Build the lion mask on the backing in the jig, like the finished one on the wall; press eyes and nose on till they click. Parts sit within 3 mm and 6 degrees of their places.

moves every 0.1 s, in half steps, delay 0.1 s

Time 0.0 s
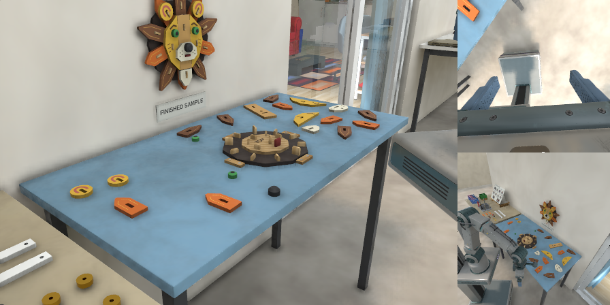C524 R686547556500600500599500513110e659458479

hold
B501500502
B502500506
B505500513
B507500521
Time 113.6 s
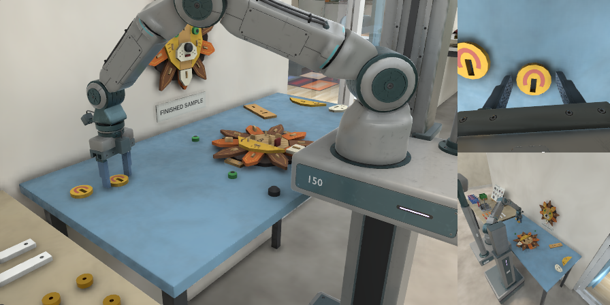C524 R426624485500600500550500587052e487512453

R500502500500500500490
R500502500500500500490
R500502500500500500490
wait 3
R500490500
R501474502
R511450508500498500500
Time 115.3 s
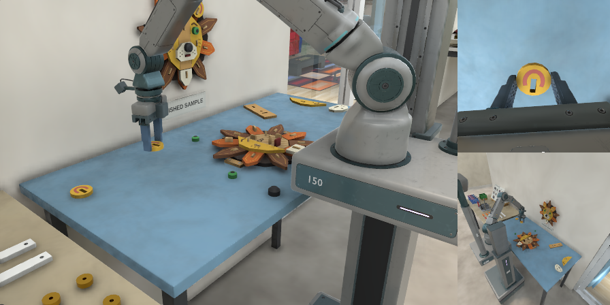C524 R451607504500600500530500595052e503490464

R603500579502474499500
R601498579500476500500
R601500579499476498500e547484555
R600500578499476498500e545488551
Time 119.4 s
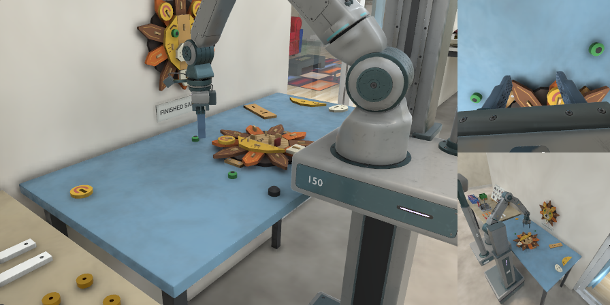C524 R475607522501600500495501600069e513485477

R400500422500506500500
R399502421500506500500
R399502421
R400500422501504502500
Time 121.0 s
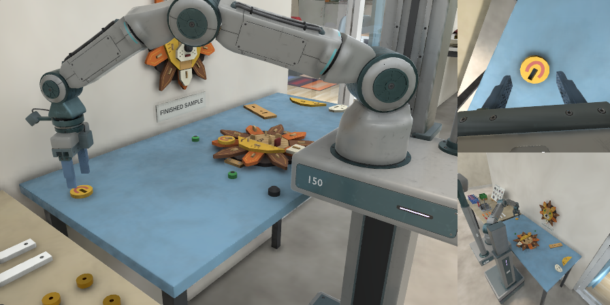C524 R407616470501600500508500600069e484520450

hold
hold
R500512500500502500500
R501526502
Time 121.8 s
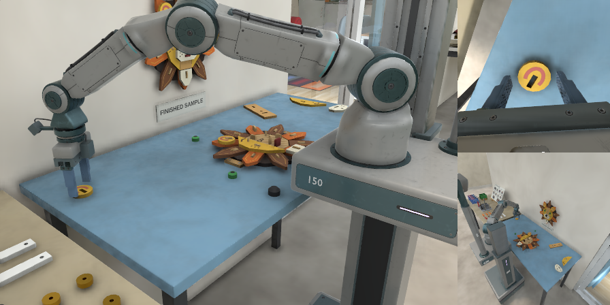C524 R407623470501600500509500600069e482525450

R500506500500500500460
R500504500500500500460
R500504500500500500490
R500504500500500500490
R500504500500500500490
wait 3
R500492500
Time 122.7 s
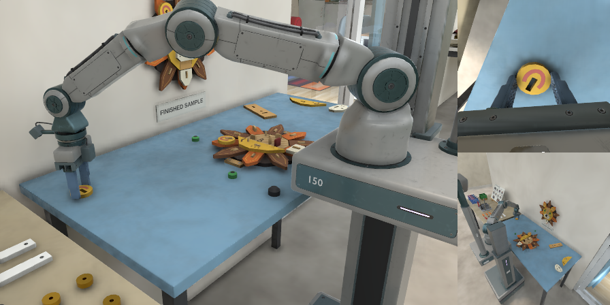C524 R407624470500600500509500600052e482526450

R503476501
R511450508500502500500
R523432520500504500500
R544434539500508500500
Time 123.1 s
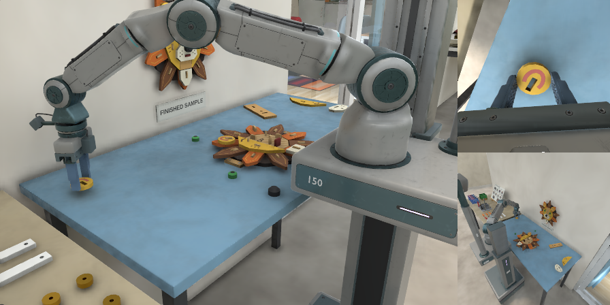C524 R409617471500600500510500600052e484521450

R566448557500512500500
R584470572500514500500
R595486580499516498500e536438524
R600496585501518497500e536448527
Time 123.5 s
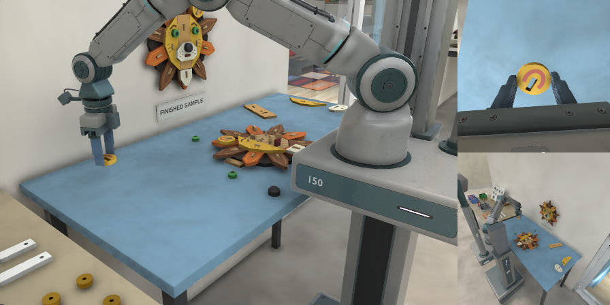C524 R426607487500600500520500598052e493502455

R601498584502518499500
R602500586500516500500
R601498584500516500500
R600498585499518498500
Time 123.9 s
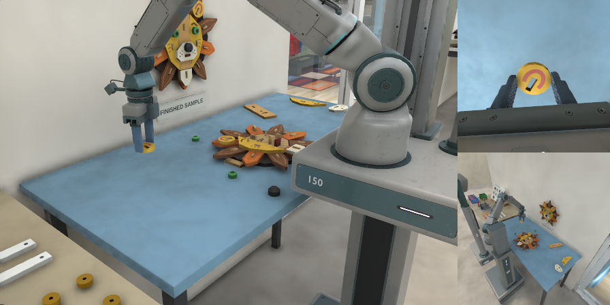C524 R448607505500600500532500595052e501492464

R600498585501518497500
R601500584502516499500
R601500584500516500500
R601498584500518500500
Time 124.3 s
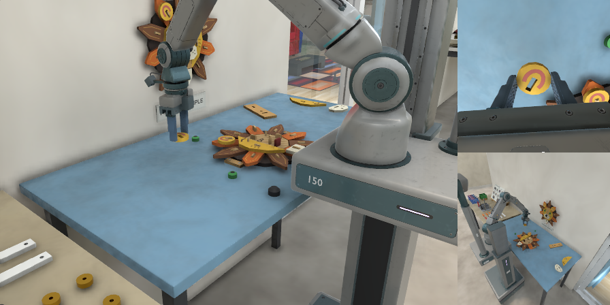C524 R470607523500600500544500590052e509487475

R600498585500518500500
R601500584500516500500
R601500584500516500500
R601498584501516497500
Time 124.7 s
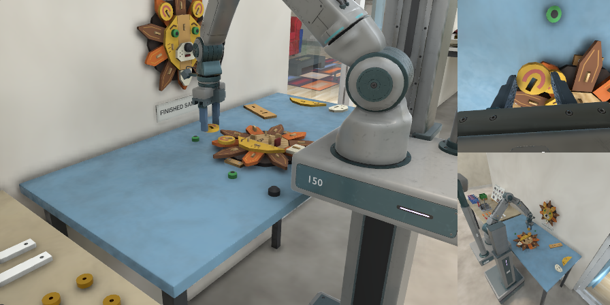C524 R489607539500600500554500584052e516486483

R600498585501518497500
R599500583500518500500
R594502579500516500500
R578512564500512500500
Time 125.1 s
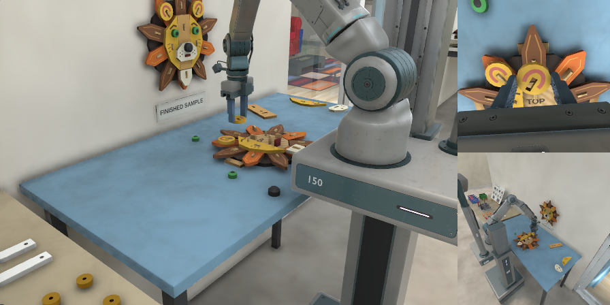C524 R513607559500600500566500576052e526487498

R559522547502510499500
R535526530
R518524514500502500500
hold
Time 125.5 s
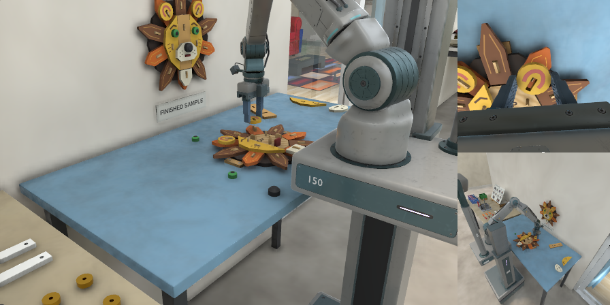C524 R521612566501600500569499573052e529491504

R501504502
hold
R500500500
hold
R500504500
R498508501499502503500
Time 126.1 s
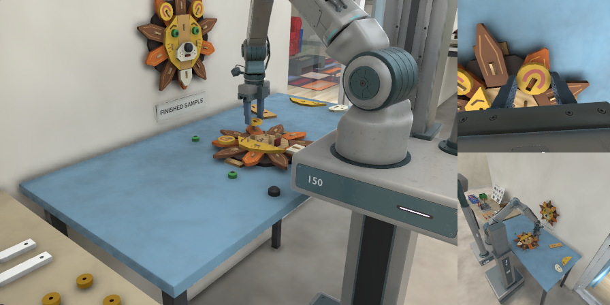C524 R522613566501600500569500572052e529492505

R498510501
R500508500500500500500
R499510498
R499512498
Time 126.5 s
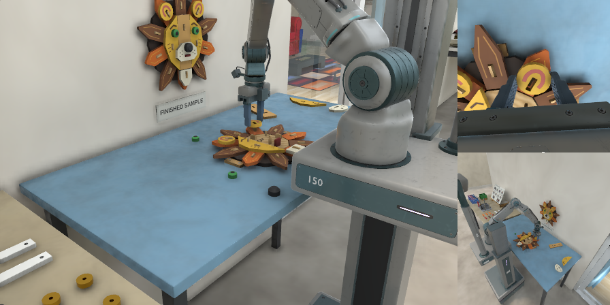C524 R521615566500600500570501572052e529493507

R500512500
R500512500
R500512500
R500512500
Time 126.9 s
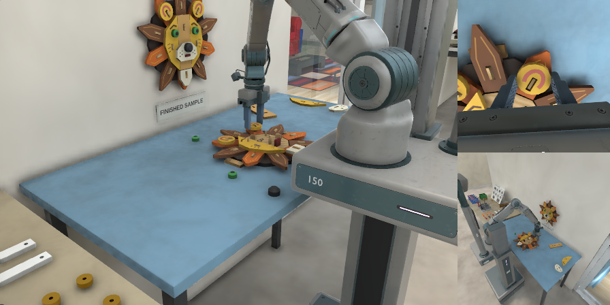C524 R521617566500600500569500572052e528495508

R500508500
hold
hold
R500502500500500500510
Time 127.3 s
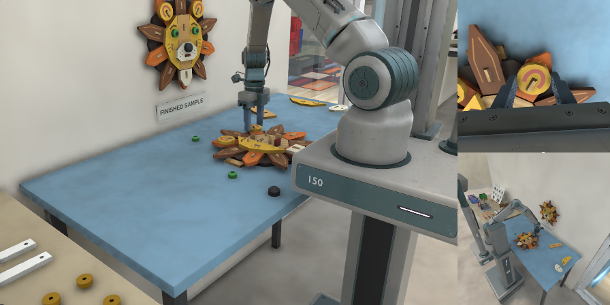C524 R521618566500600500569500572052e528495508

R500502500500500500508
hold
hold
R499494498
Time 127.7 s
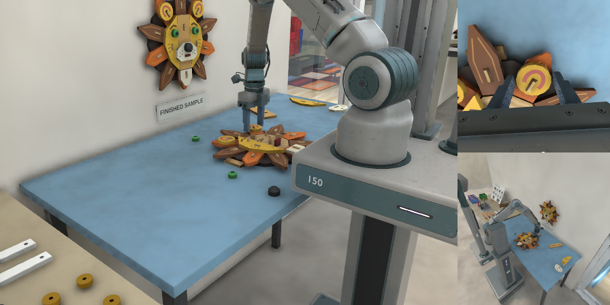C524 R521619566500600500569500572060e528495508

R499484498
R502468504
R506450513
R514450529500498500514
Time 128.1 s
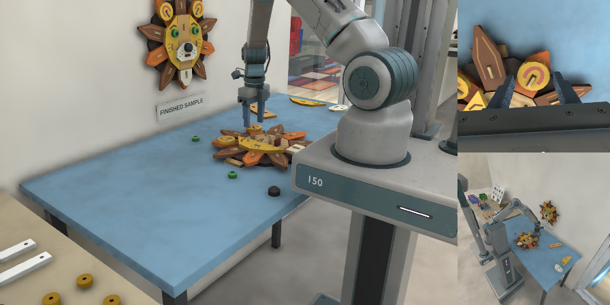C524 R522612567500600500569500572060e529492506

R525464550
R534484574500496500500
R545496596500494500500
R550500607500494500500
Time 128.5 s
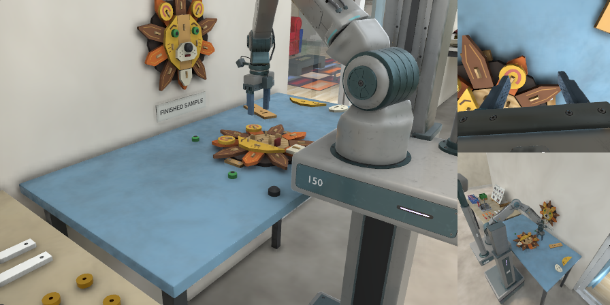C524 R527607580500600500568500574074e533493510

R553500612500496500500
R548502606500496500500
R542502591501496502500
R533502568503496501500
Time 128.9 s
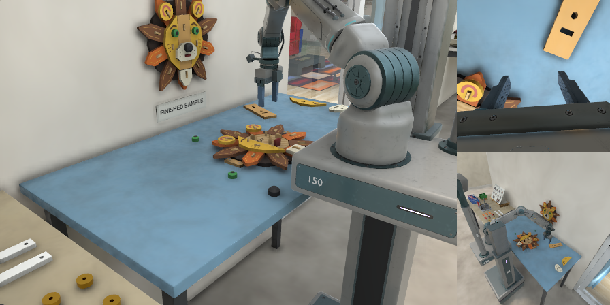C524 R539607605500600499565501576074e542511526

R522500545
R510500524
hold
hold
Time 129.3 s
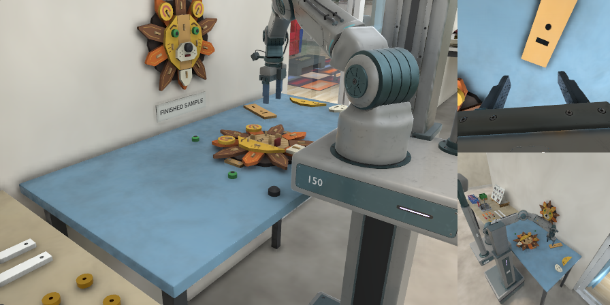C524 R542608611500600500564500577074e545516530

R499498498500498500500
hold
R500500500500500500500
B497500500
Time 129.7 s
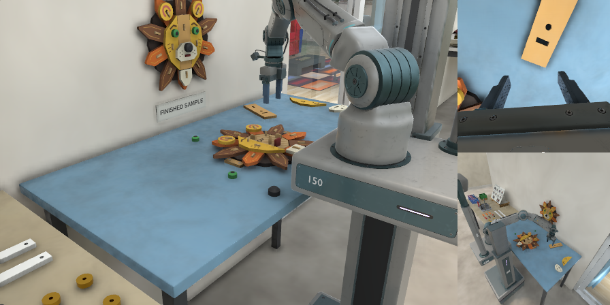C524 R542607611500600500563500577074e545516530

B488500500
R501500502 B475500500
B462500499
B451500498
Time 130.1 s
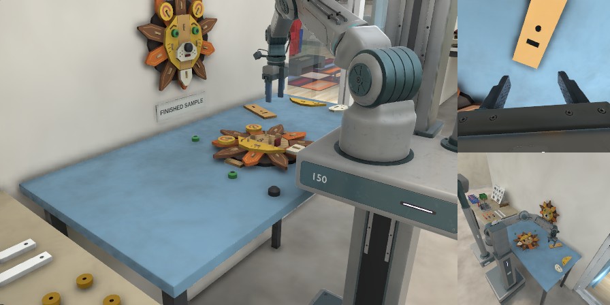C524 R546607616500600500563500577074e548516534

B443500498
B439500498
B437500498
B438500498
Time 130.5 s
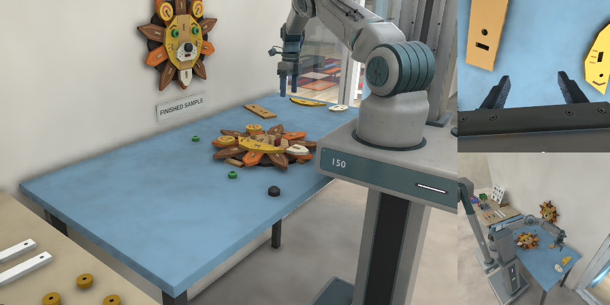C524 R565607638500600500564500577074e568516557

B442500499
B449500499
B458500499
B470500500
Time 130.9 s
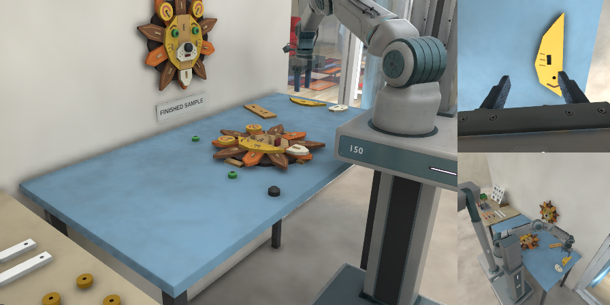C524 R579607654500600500564500577074e580516571

B483500500
hold
hold
hold
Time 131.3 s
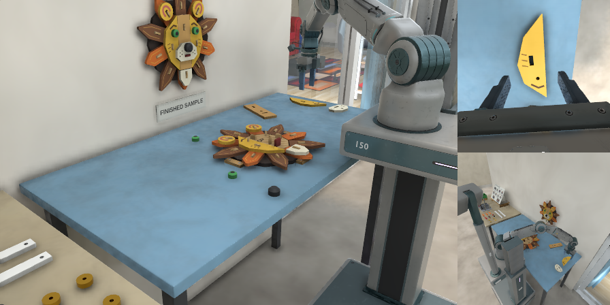C524 R583607659500600500564500577074e586516578

hold
hold
R497510499
R495522498
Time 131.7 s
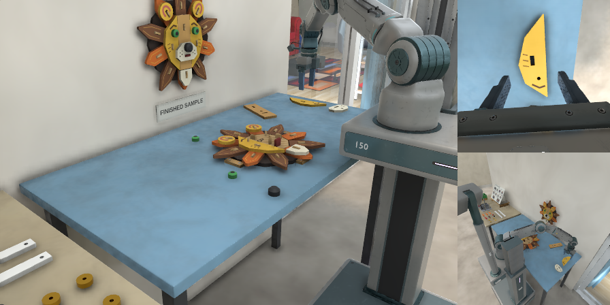C524 R583608659500600500564500577074e586516578

R493538499500498500500
R495550498
R497560499
R500560500
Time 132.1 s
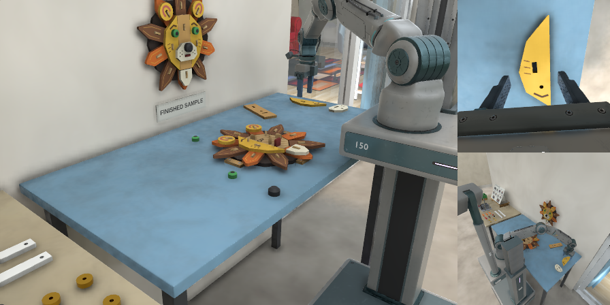C524 R582618658500600500563500577074e585522579

R500542500
R500520500500500500460
R502506499500500500460
R502504499500500500460
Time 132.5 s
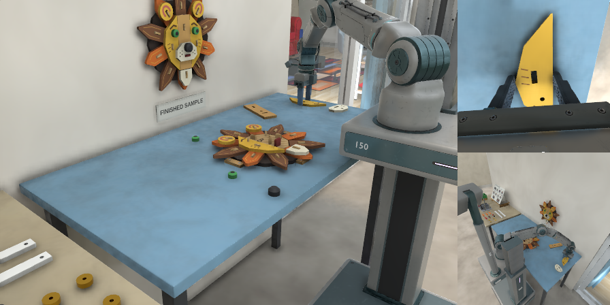C524 R582624659500600500563500577056e585526581

R502504499500500500490
R502504499500500500490
R502504499500500500490
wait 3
R502490499
R501474497500502500500
R495446489500510500500
R490428476500520500500
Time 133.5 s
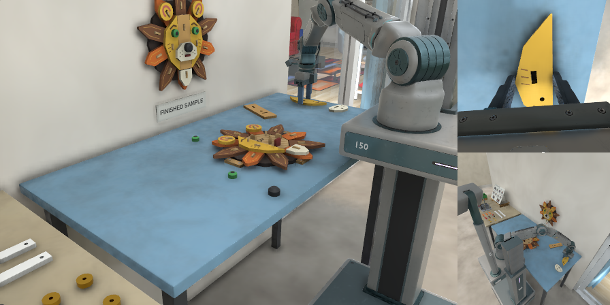C524 R582620658500600500565500576056e584521579

R480432454500536500500
R474450433500554500500
R467472418499568498500
R464488408497576499500
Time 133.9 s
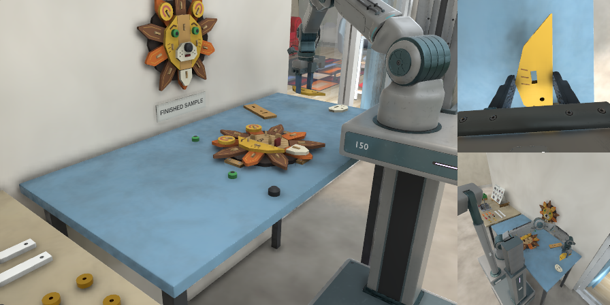C524 R577608647500600501585500552056e577505568

R463496402498578501500
R463498402500578500500
R463498402500580500500
R461500403499580498500
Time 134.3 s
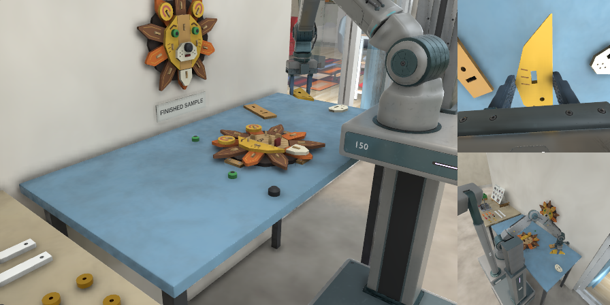C524 R569607626500600500600500496056e566495554

R461498403499580498500
R462498405500580500500
R464500404500580500500
R464500404500578500500
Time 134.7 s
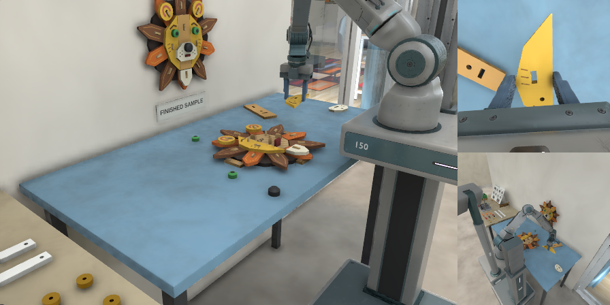C524 R561607605500600500580500440056e556490538

R461498403500578500500
R461498403500580500500
R461500403500580500500
R461500403500580500500
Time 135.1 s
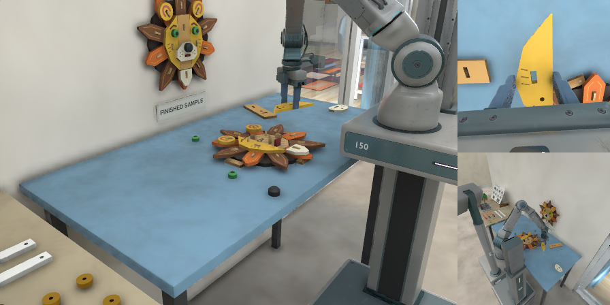C524 R553607584500600500533500406056e549487520

R461498403500580500500
R464498404500578500500
R462500405501578502500
R464502408501576502500
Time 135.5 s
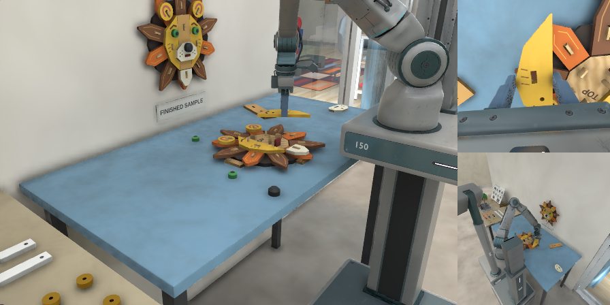C524 R545607563500600500475500403056e545486499

R469508424500564500500
R478516442500548500500
R488522466500530500500
R494522483498514501500e486518489
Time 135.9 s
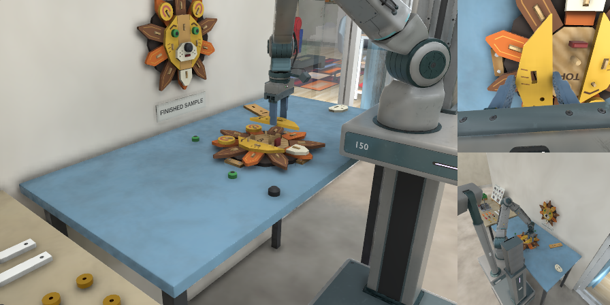C524 R539610548500600500437500423056e542488487

Re489514496
hold
R500500500500500500500
hold
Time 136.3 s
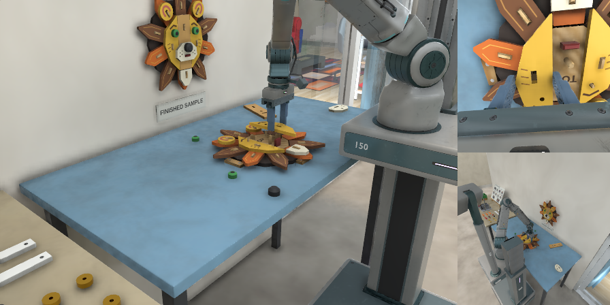C524 R538612547500600500434500425056e541490486

hold
R500504496
R501510493498500501500
R500512496
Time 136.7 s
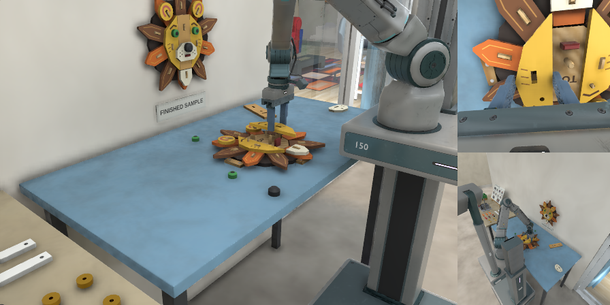C524 R538612547500600500434500425056e541490486

R500512500
R502510499
R502510499
R500514500
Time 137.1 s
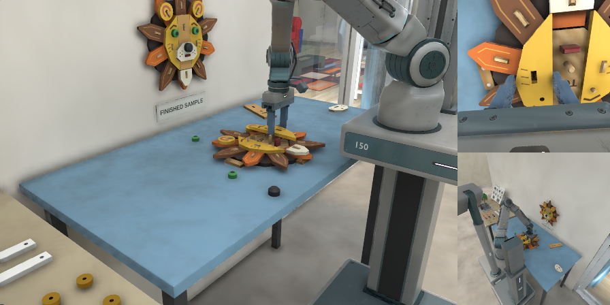C524 R538615546500600499434499425056e540492487

R500518500
R500518500
R500514500
R500508500
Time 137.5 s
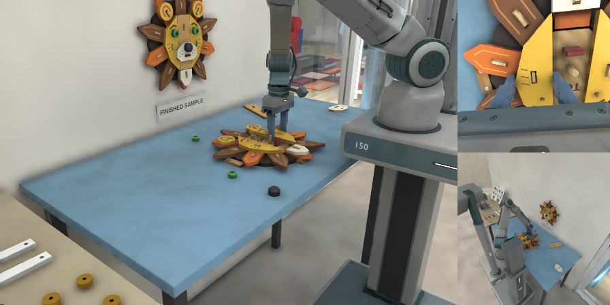C524 R538618546500600499434499425056e538494489

hold
hold
R500502500500500500510
R500502500500500500508
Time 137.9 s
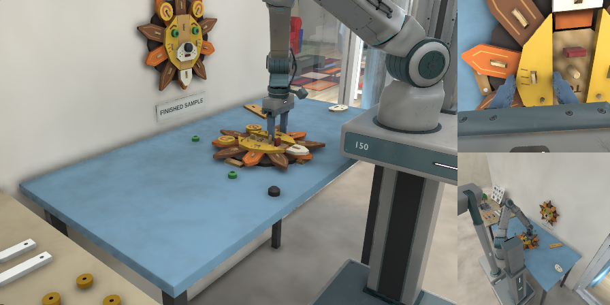C524 R538619546500600499434499425066e537494489

hold
R501500502
R501494502
R500484500
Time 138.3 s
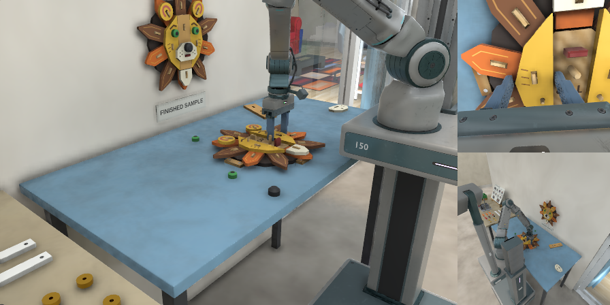C524 R538619547500600499434499425064e537494489

R500466504
R500450513500502500500
R496448533500506500507
R495464558500508500500
